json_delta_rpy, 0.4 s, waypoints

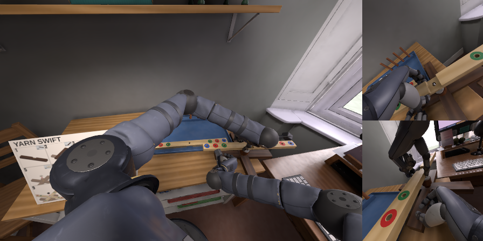R 522 147 34, 55 58 -60, 74 -68 1, 1, tips 19 34 124, 17 56 124, 6 44 73, -10 41 65, -21 39 58. L 592 99 109, 5 -5 -100, -67 -74 1, 30, tips 15 -25 125, 24 -69 126, 6 -70 125, -10 -43 56, -22 -41 51. Base. Head 46 44. Camera 105 58 638, 50 52 -69, 72 -69 0

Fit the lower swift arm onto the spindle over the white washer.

{"right": {"position": {"x": -1.6, "y": 0.1, "z": -11.6}, "rotation": {"roll": -0.5, "pitch": 1.3, "yaw": 0.1}, "grip": 0.06, "thumb": {"thumb_x": -3.3, "thumb_y": -1.7, "thumb_z": 0.6}, "index": {"index_x": -2.1, "index_y": 5.2, "index_z": 1.5}, "middle": {"middle_x": 0.0, "middle_y": 0.0, "middle_z": -0.3}, "ring": {"ring_x": 0.0, "ring_y": 0.0, "ring_z": 0.2}, "little": {"little_x": 0.5, "little_y": 0.0, "little_z": -0.3}}, "left": {"position": {"x": 1.5, "y": 0.0, "z": -3.1}, "rotation": {"roll": -0.1, "pitch": 0.0, "yaw": 0.0}, "grip": 0.16, "thumb": {"thumb_x": 3.8, "thumb_y": -36.1, "thumb_z": -14.1}, "index": {"index_x": -2.6, "index_y": 20.5, "index_z": -6.2}, "middle": {"middle_x": -1.1, "middle_y": 17.5, "middle_z": -6.9}, "ring": {"ring_x": -0.4, "ring_y": 0.5, "ring_z": 0.4}, "little": {"little_x": 0.8, "little_y": 0.8, "little_z": 0.9}}}
